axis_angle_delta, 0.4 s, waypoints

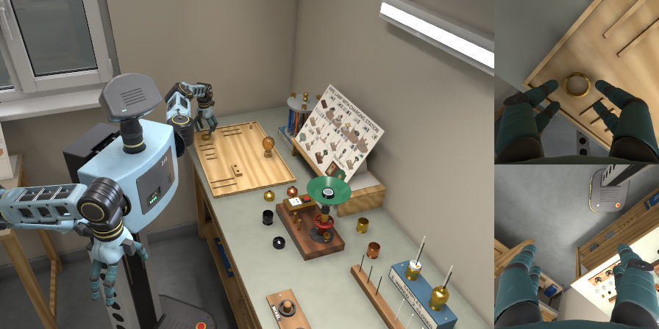R 269 -388 424, 0 0 -100, 0 100 0, 112, tips 19 -66 131, 19 66 131, -19 66 131, -19 -66 131. L -112 757 61, 0 0 -100, 100 -8 0, 51, tips 19 34 131, 19 -34 131, -19 -34 131, -19 34 131. Base. Camera 754 -841 1175, -30 75 -59, 93 37 0

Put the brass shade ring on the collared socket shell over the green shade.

right position: 0.0 0.0 0.0; rotation: 0.89 0.45 0.03 0.1
left position: 0.2 -0.2 -3.8; thumb: 0.0 0.0 0.0; index: 0.0 0.0 0.0; middle: 0.0 0.0 0.0; ring: 0.0 0.0 0.0
base: 0.0 0.0 0.0
